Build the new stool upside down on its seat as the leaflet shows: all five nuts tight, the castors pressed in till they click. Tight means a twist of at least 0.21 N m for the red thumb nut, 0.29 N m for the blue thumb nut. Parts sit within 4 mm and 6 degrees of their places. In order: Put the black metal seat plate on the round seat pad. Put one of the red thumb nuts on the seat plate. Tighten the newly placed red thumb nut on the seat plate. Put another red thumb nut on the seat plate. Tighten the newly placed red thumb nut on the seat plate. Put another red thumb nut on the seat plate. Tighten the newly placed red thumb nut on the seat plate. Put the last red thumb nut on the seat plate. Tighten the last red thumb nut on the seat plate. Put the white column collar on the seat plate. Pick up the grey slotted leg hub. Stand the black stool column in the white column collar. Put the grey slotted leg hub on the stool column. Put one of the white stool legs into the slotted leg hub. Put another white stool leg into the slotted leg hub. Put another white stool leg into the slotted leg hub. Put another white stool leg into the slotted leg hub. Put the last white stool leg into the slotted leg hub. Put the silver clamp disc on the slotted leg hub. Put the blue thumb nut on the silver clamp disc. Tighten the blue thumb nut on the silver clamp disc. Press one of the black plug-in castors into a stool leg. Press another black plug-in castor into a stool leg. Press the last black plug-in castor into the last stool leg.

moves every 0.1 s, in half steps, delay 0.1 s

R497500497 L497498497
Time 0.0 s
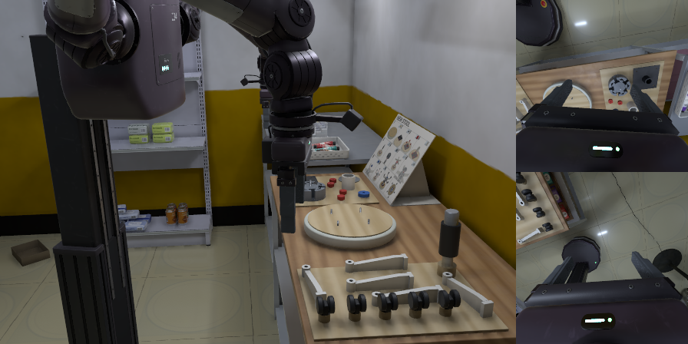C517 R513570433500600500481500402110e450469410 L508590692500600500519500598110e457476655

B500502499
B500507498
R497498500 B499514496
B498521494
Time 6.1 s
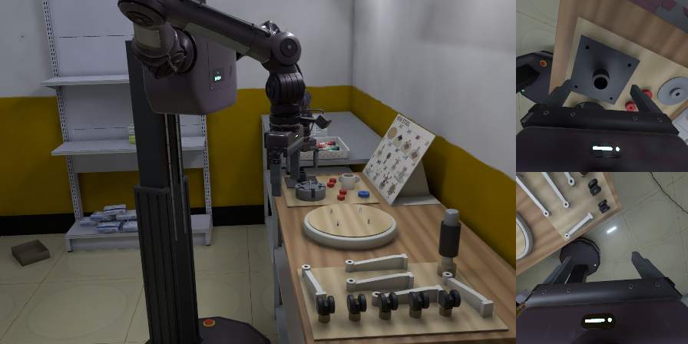C517 R514587515500600500462500408110e447485505 L542651750500600500594500533110e507514747

hold
hold
L496496499
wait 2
L497516500501500499500
L496536499
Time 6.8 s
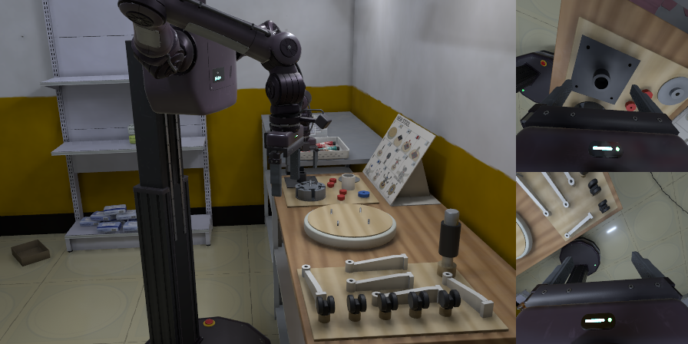C517 R514587515500600500462500408110e447485505 L542650750500600500594500533110e507514747

L497542497
L499538499
L499532499
L497522500
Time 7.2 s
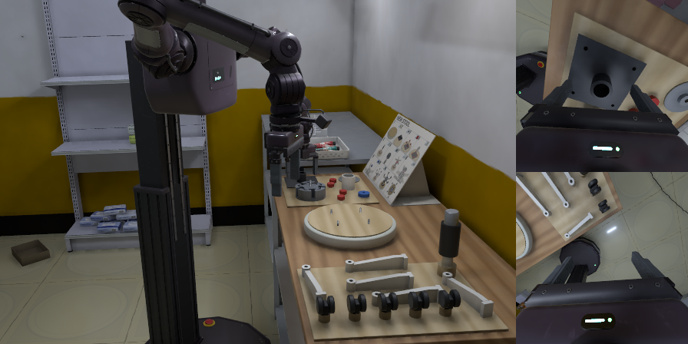C517 R514587515500600500462500408110e447485505 L542659749500600500594500533110e511520745

L499510499
hold
hold
L497498500500500500460
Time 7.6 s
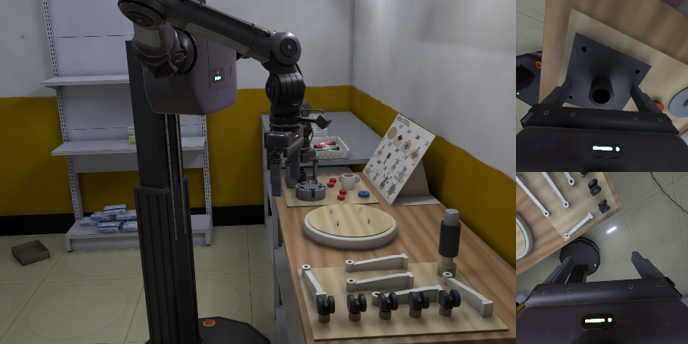C517 R514587515500600500462500408110e447485505 L542662749500600500594500533110e512523744

L497498500500500500460
L497498500501500499460
hold
L497498497500500500460
L497498497500500500460
L499498499499500499460
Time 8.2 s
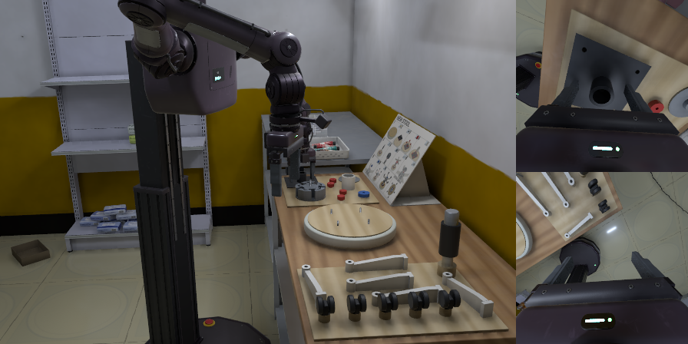C517 R514587515500600500462500408110e447485505 L541662749500600501594499533079e512523744

L497498500500500500460
L497498500500500500460
L499498499500500500461
hold
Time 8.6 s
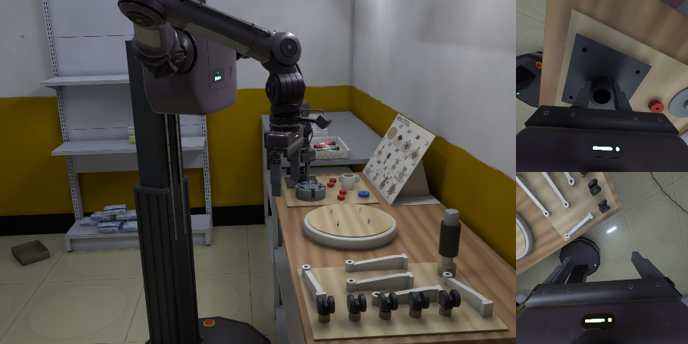C517 R514587515500600500462500408110e447485505 L541662749500600500594500533039e512523744

hold
L499474499
L500448497
L501426493501504499500
L503418477499512499500
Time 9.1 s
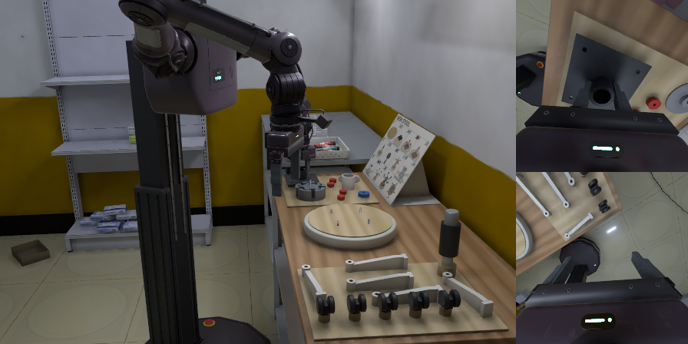C517 R515587515500600500462500408110e447485505 L542658749500600501594500533039e510519746

L508422446500528500500
L515434411500546500500
L521452388500558500500
L525466381500562500500
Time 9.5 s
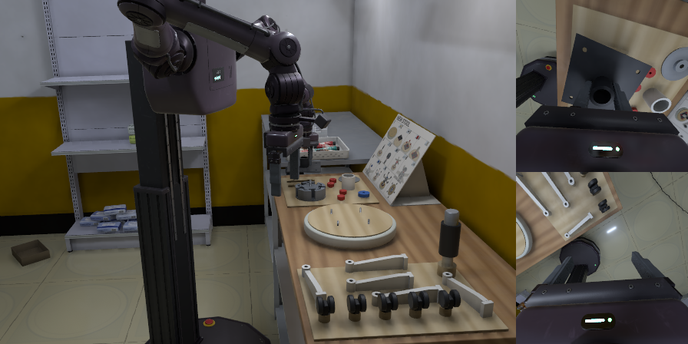C517 R514587515500600500462500408110e447485505 L544642738500600501599499513039e504508747

L524478377497562500500
L522488378497564500500
L521496377500564500500
L524500377500564500500
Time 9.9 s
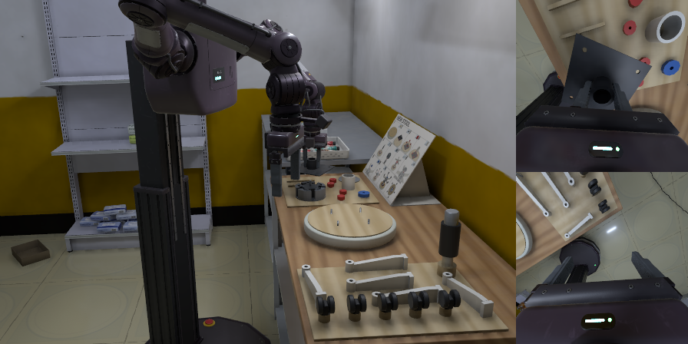C517 R514587515500600500462500408110e447485505 L549637712500600500593500464039e509514746

L524506377499564499500
L524512377499562499500e565570449
L519516384499558499500
L519514395499554499500
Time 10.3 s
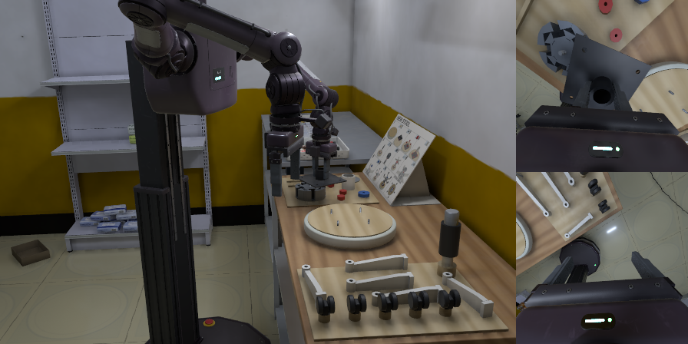C517 R514587515500600500462500408110e447485505 L555640685500600500565500424039e521530738

L511512421500540500500
L508506446499526499500
L503502475499514499500
hold
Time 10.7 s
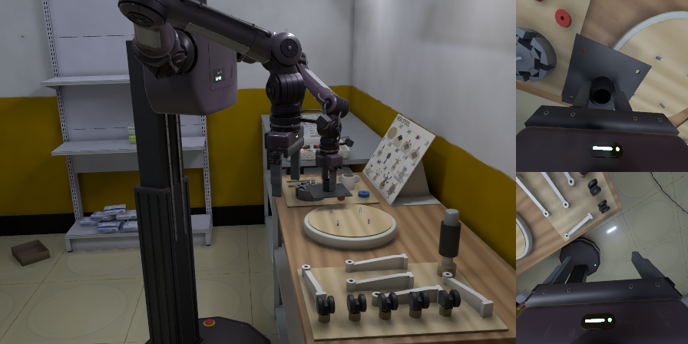C517 R514587515500600500462500408110e447485505 L559644666500600499538499407039e531540727

hold
hold
hold
hold
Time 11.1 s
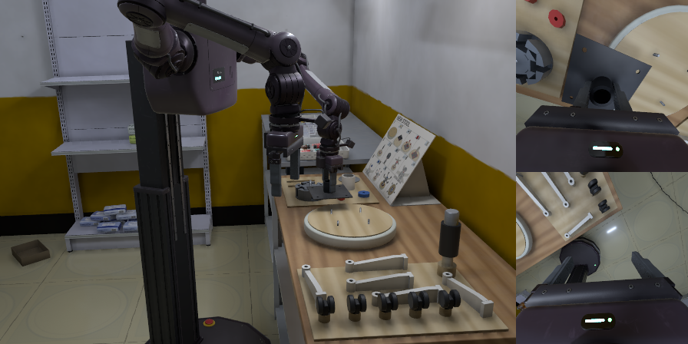C517 R514587515500600500462500408110e447485505 L559644666501600499536499407039e531540727

R497500500
L499496499
hold
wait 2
L507498476
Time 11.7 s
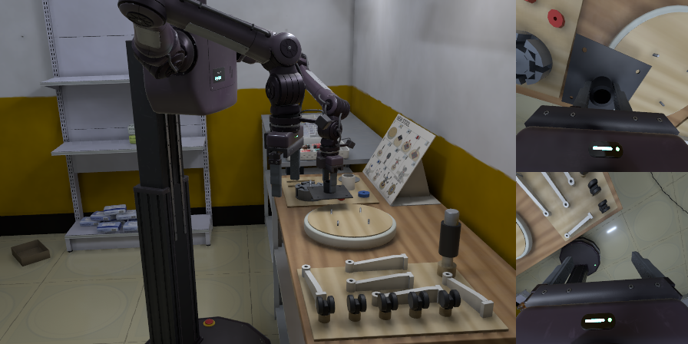C517 R514587515500600500462500408110e447485505 L559644665501600499536499407039e531540726

L517502452
L524502433501502501500
L525502426
L525504424
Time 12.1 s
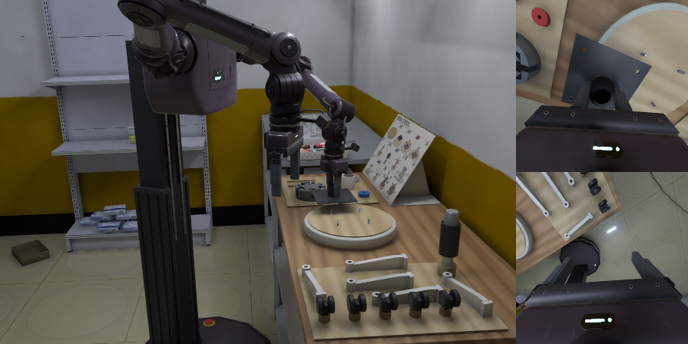C517 R514587515500600500462500408110e447485505 L563645657500600500535500406039e536545719

L524504425
L522502426
L522502432
L515508450
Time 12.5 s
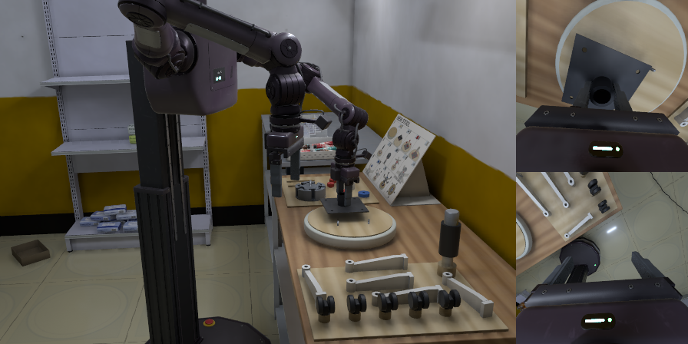C517 R514587515500600500462500408110e447485505 L569647640500600500535500406039e542550703

L510510470
L504506487
hold
hold
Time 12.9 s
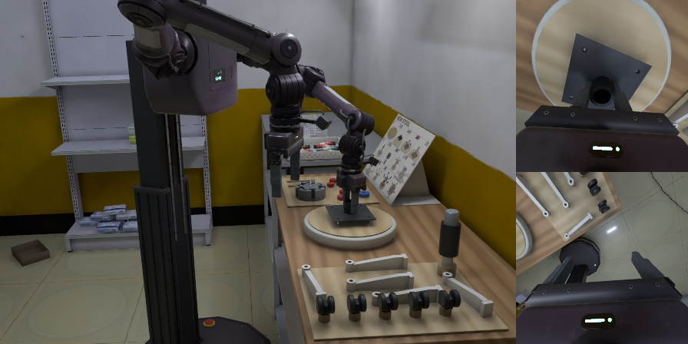C517 R514587515500600500462500408110e447485505 L572650632500600500535500406039e544553695

hold
hold
hold
L499496501
L499500501
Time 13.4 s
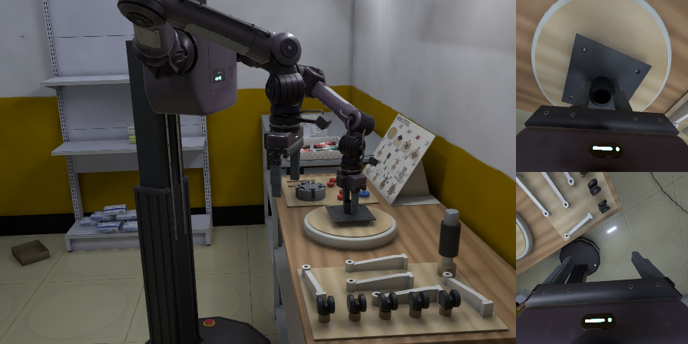C517 R514587515500600500462500408110e447485505 L572650632500600500535500406039e544553695

L497504503
L497504503
L499504501
L497504500
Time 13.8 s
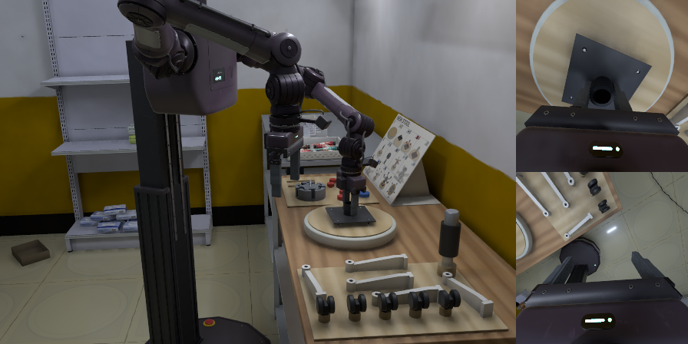C517 R514587515500600500462500408110e447485505 L572652632500600500535500406039e543553695

L497504500
L499504501
L499506501
L497506500
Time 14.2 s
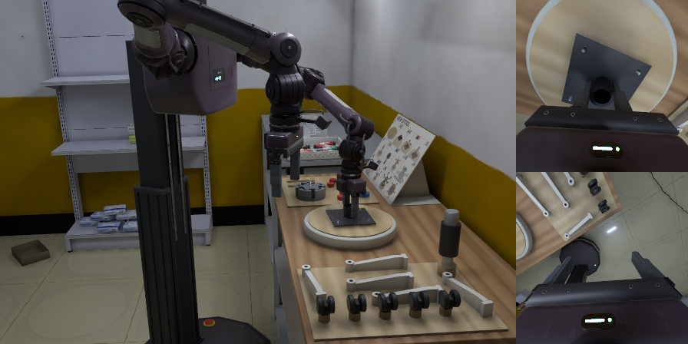C517 R514587515500600500462500408110e447485505 L572654632500600500535500406039e543554694

L496502501
L497498503500500500500
hold
hold
L499494501
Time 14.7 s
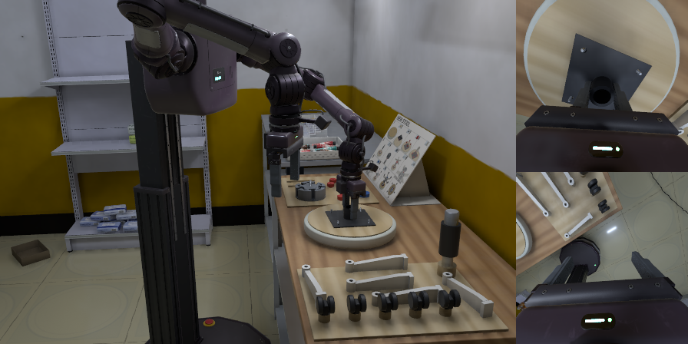C517 R514587515500600500462500408110e447485505 L572655632500600500535500406039e543555693

hold
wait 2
L499498501500500500517
hold
hold
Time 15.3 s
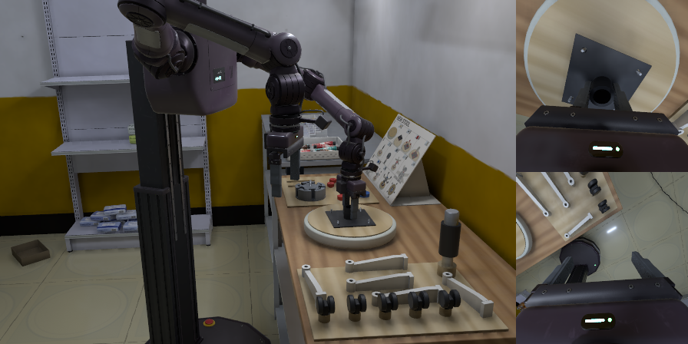C517 R514587515500600500462500408110e447485505 L572655632500600500535500406039e543555693

hold
hold
hold
hold
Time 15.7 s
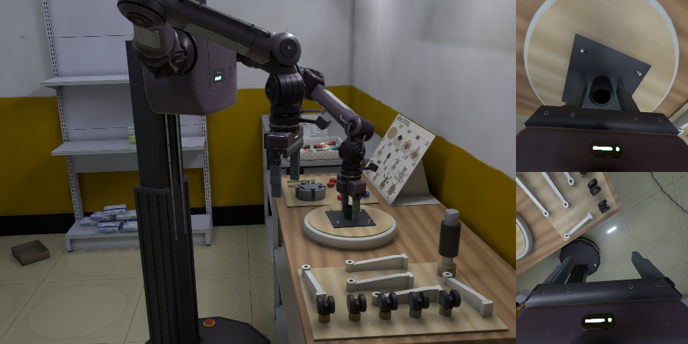C517 R514587515500600500462500408110e447485505 L572655632500600500535500406056e543555693

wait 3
L497500503
hold
L499498504
hold
hold
L499478501
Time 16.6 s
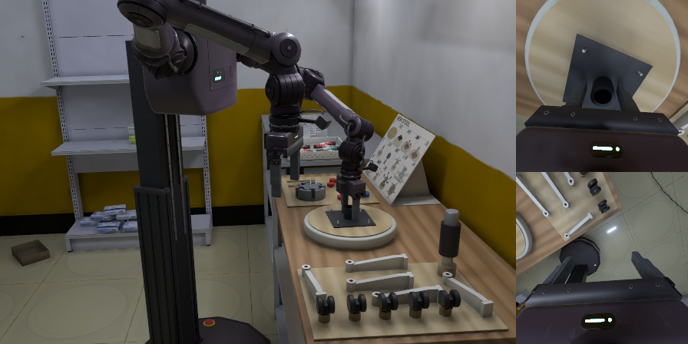C517 R514587515500600500462500408110e447485505 L572655632500600500535500406056e543555694

L499454504500498500491
L499436518500488500500
L500434537500470500500
L503456571500444500500
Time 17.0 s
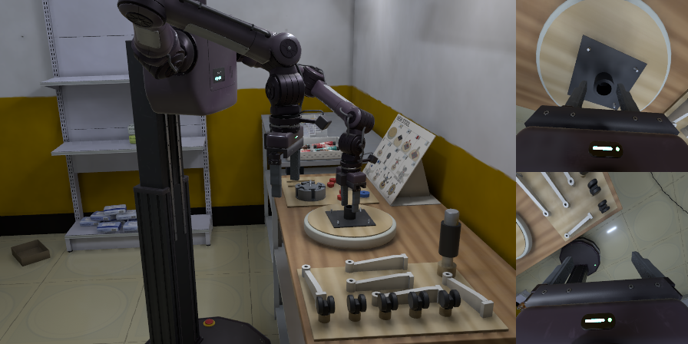C517 R514587515500600500462500408110e447485505 L572647634500600500539500408056e543551698

L503484602500420500500
L505504615500410500500
L506518616500410500500
L505526612501410501500
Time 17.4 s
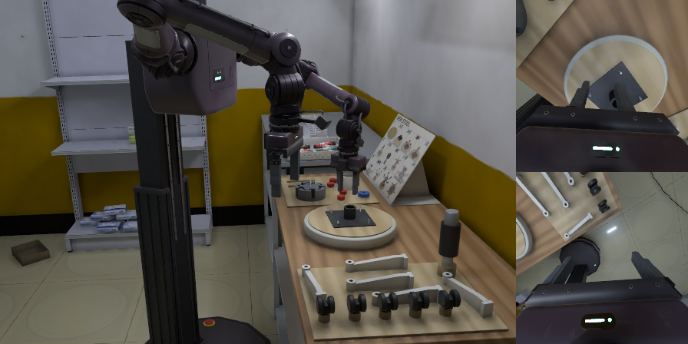C517 R514587515500600500462500408110e447485505 L573641653501600500581500442047e538548714

L505532609500412500500
L506536607500414500500
L505538606500414500500
L505536598500422500500
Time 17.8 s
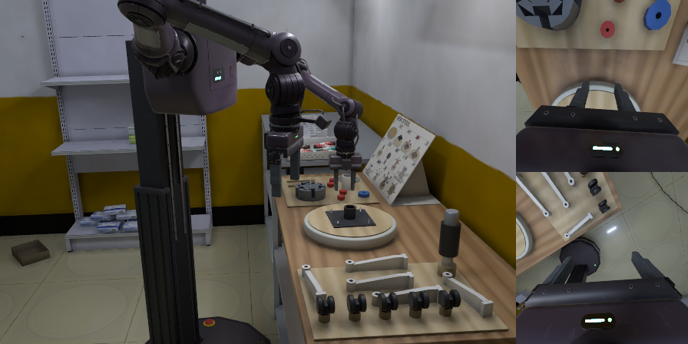C517 R514587515500600500462500408110e447485505 L574649678500600500600500506047e529545726

L505532586500432500500
L503526565500446500500
L499518544500464500500
L499508521501482499500
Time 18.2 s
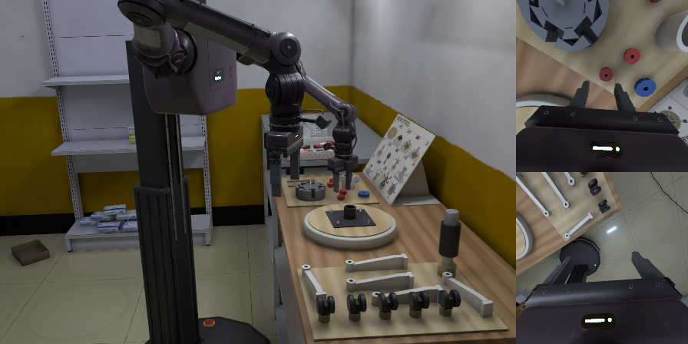C517 R514587515500600500462500408110e447485505 L575656696499600500583501556047e524545730

hold
hold
L497498500
hold
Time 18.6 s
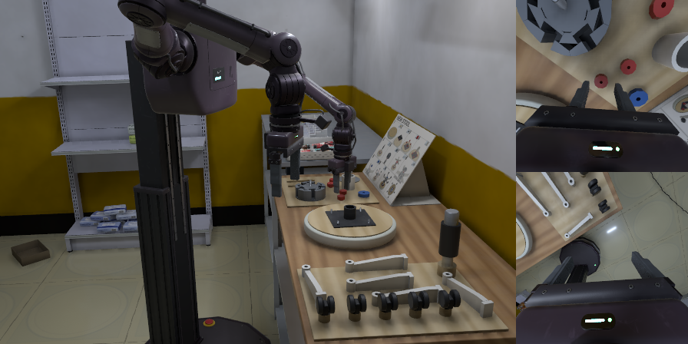C517 R514587515500600500462500408110e447485505 L576657699500600501578500562047e524545731

hold
L497504500499482499500
L496510499499464499500e504508493
L496522499500460500500e507514487
L499530499500466500500
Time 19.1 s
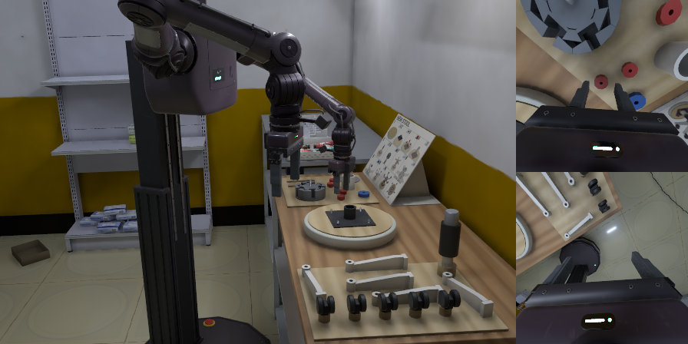C517 R514587515500600500462500408110e447485505 L575659699500600500569500572047e524545731

L497530500500482500500
L497522500500494500460
L497512500499500499460
L497502500499500499460
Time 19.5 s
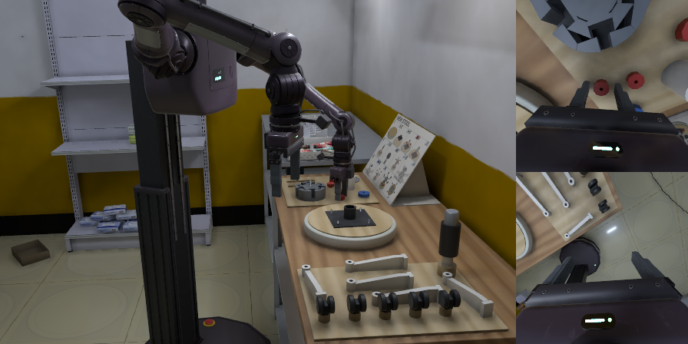C517 R514587515500600500462500408110e447485505 L575665699500600500557500582047e524549728

hold
L499498499500500500460
L499498499500500500471
hold
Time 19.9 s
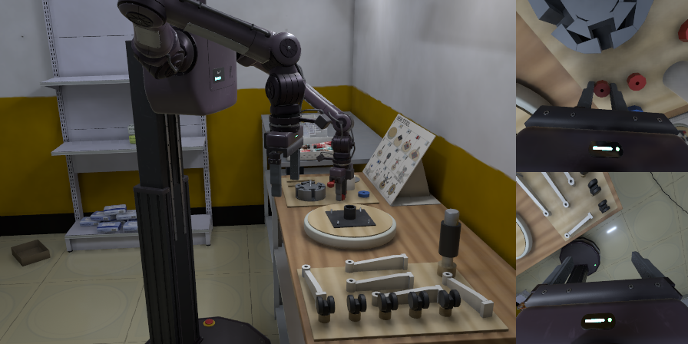C517 R514587515500600500462500408110e447485505 L575666699500600499557500582029e524549728

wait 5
L499498499
hold
hold
hold
L497474500
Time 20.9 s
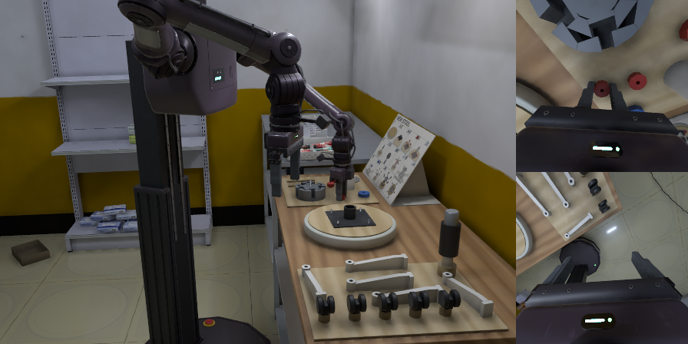C517 R514587515500600500462500408110e447485505 L575666699500600499557500582029e524549728

L497450500
L494436494
L490432484
L481424465501496501500
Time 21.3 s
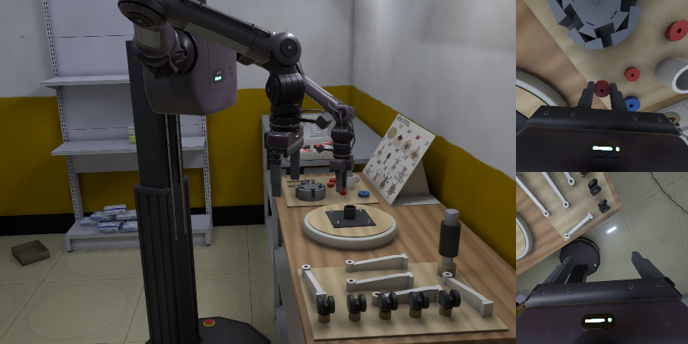C517 R514587515500600500462500408110e447485505 L575655698500600499557500582029e523544732

L472420441500492500500
L463426424500492500500
L462434411500490500500
L466448401500490503500
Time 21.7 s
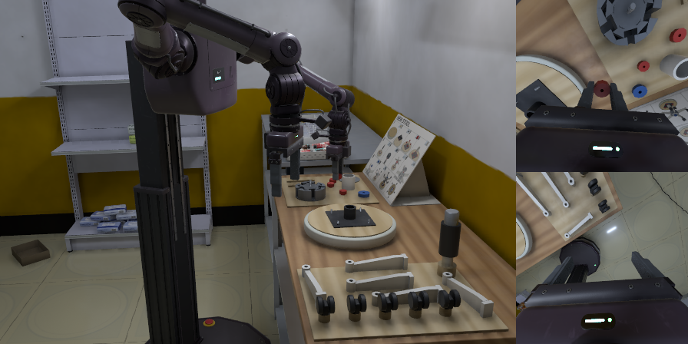C517 R514587515500600500462500408110e447485505 L569638684501600500552500585029e522539735

L469464395500490503500e535534456
L473480388500488500500e549526442
L477494387500488500500e559516429
L484508386500488500500e563510419
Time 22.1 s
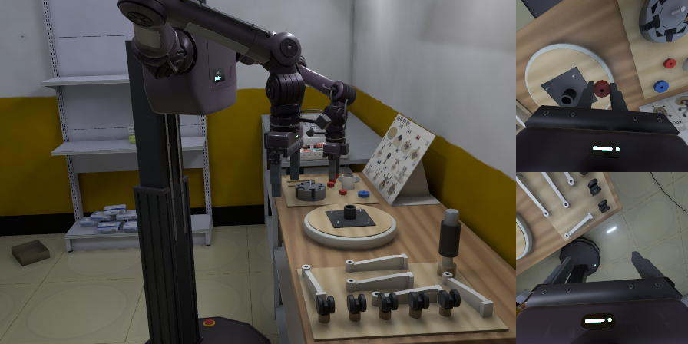C517 R514587515500600500462500408110e447485505 L563632660500600500544500590029e530544726

L488520387500488500500e565504406
L497530390500488500500e556506398
L504538394499488499500e539518395
L505542404499490499500e522528401
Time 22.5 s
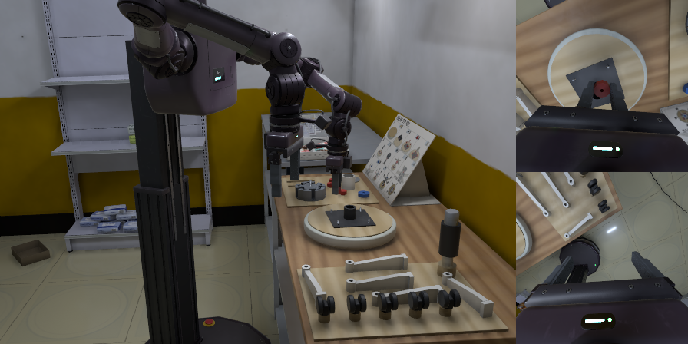C517 R514587515500600500462500408110e447485505 L562637635500600500536500593029e543545706

L505542418500492500500
L505534438499494499500
L504524459499496499500
L501512482
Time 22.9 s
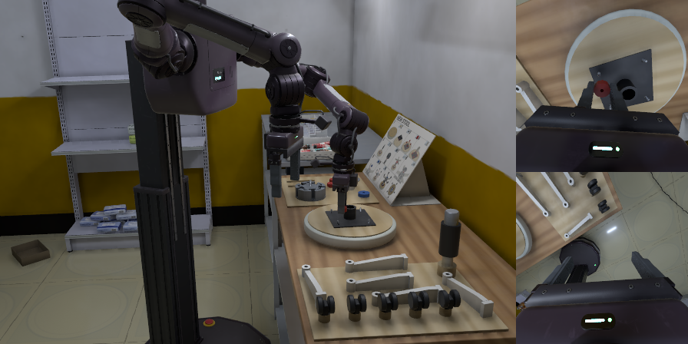C517 R514587515500600500462500408110e447485505 L563646618500600500530500595029e546551687

L500502497
hold
hold
hold
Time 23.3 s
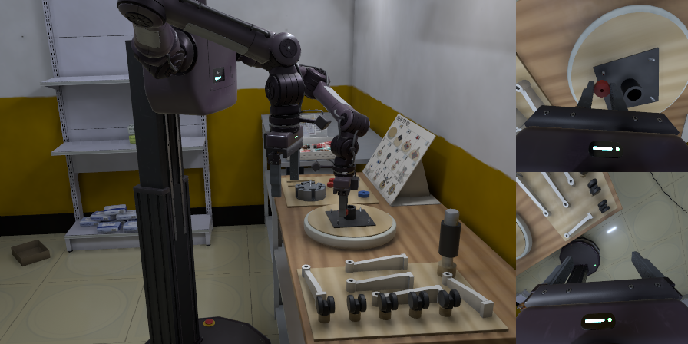C517 R514587515500600500462500408110e447485505 L564647617500600500530500595029e546552685

hold
hold
L500498503
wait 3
L487508507
L475516511
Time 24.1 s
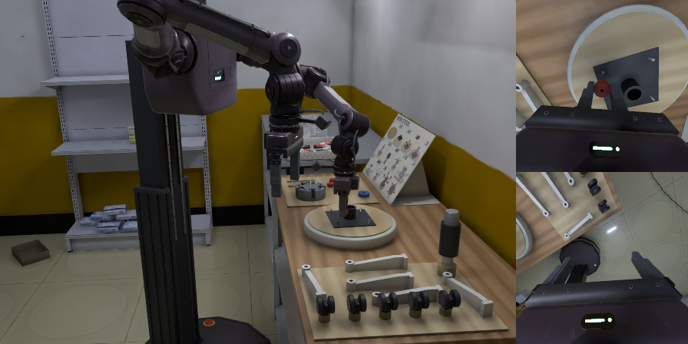C517 R514587515500600500462500408110e447485505 L564647617500600500530500595029e546552685

L477518511
L489516506
L494510503499500501500
hold
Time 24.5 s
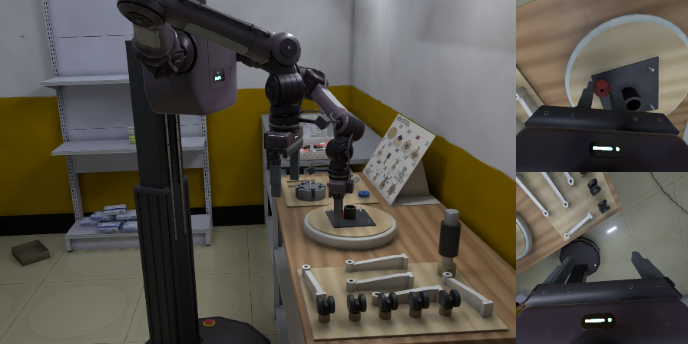C517 R514587515500600500462500408110e447485505 L560651619500600500530500595029e545554686

hold
hold
L499500501
L499504501
L499508501
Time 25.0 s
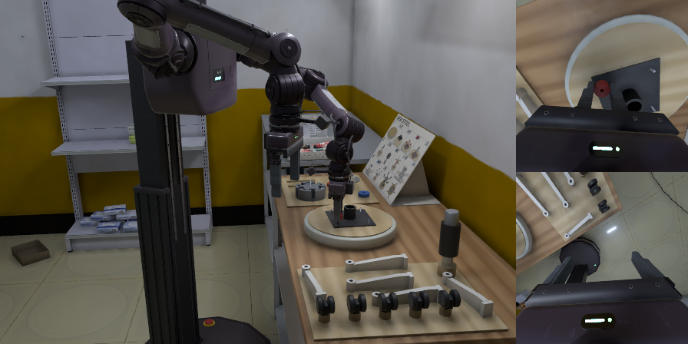C517 R514587515500600500462500408110e447485505 L560651619500600499530501595029e545554686

L500508503
L499508501
L499510501
L499510501
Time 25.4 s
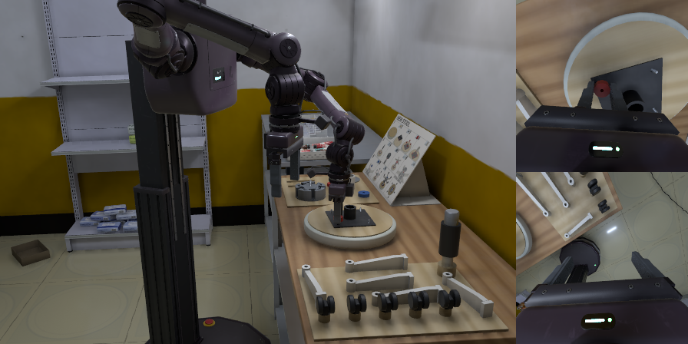C517 R514587515500600500462500408110e447485505 L560653619500600499530501595029e544555686

L499504501499500499500
L499498501500500500500
L499498501500500500500
hold
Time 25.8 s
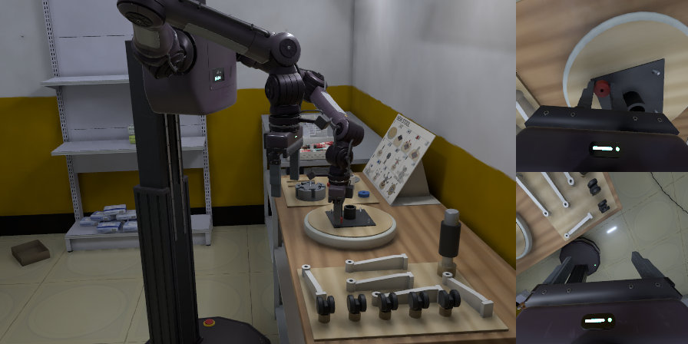C517 R514587515500600500462500408110e447485505 L560654619500600500530500595029e544555685

hold
hold
hold
L500500503499544499500
L500500503500590497500
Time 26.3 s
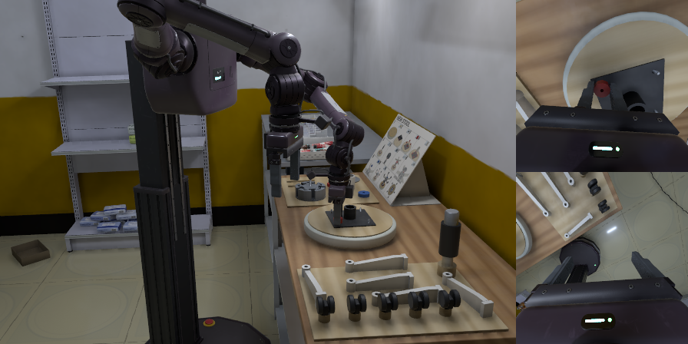C517 R514587515500600500462500408110e447485505 L560654619500600500530500595029e544555685

L500500503500606497500
L500500503499608499500e517472486
L500500503500608500500
L500500503499608499500
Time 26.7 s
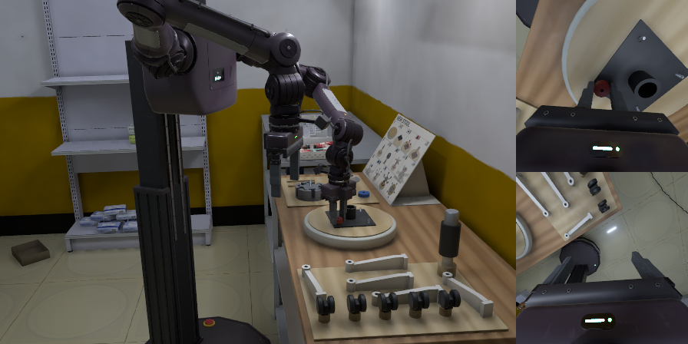C517 R514587515500600500462500408110e447485505 L560654619500600499587501549029e547550684

L500500503499608499500
L500500503500608500500e514472477
L500500503499608499500
L500500503499608499500
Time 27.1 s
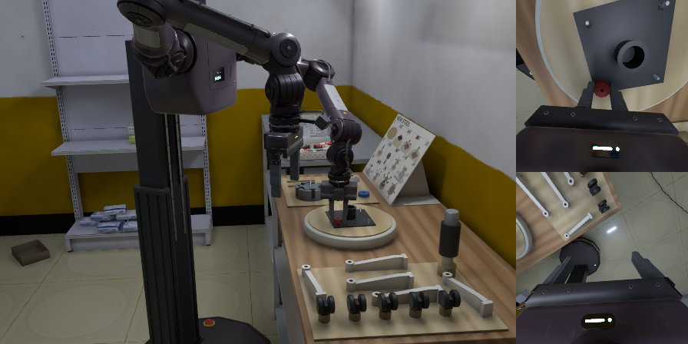C517 R514587515500600500462500408110e447485505 L560654619499600499595501469029e550545681

L500500503500608497500
L500500503500608497500e511468469
L501500501499608499500
L500500500499608499500
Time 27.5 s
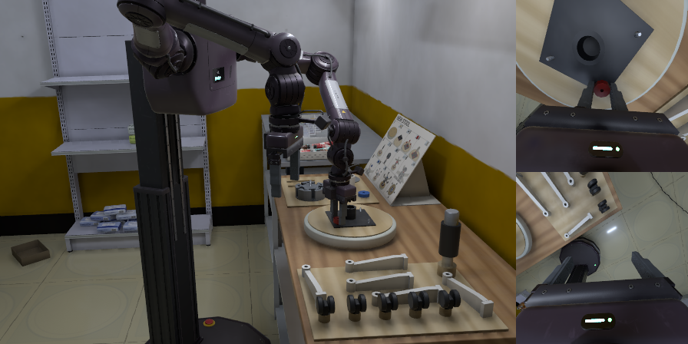C517 R514587515500600500462500408110e447485505 L560654619499600500542500409029e552538676

L500500500499606499500e503488483
L500500500499606499500e500502492
L499500501499608499500e499506499
L499500501499608499500e499504499
